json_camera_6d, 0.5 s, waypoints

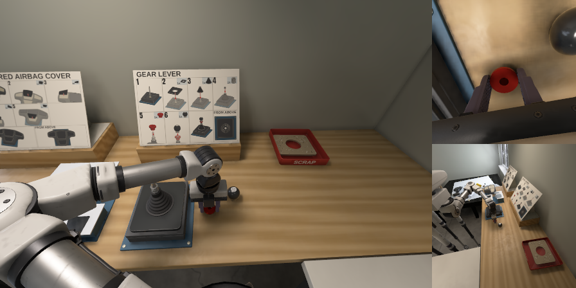R -22 218 609, 1 78 63, 100 -4 4, 41. Base. Camera 576, 0 -77 -63
{"arm": {"position": [-0.022, 0.218, 0.609], "rotation": [-0.052, -0.630, 0.775, 0.999, -0.039, 0.035], "gripper": 0.041}, "base": [0.000, 0.000, 0.000]}

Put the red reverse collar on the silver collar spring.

{"arm": {"position": [-0.039, 0.080, 0.497], "rotation": [-0.052, -0.630, 0.775, 0.999, -0.039, 0.035], "gripper": 0.035}, "base": [0.000, 0.000, 0.000]}
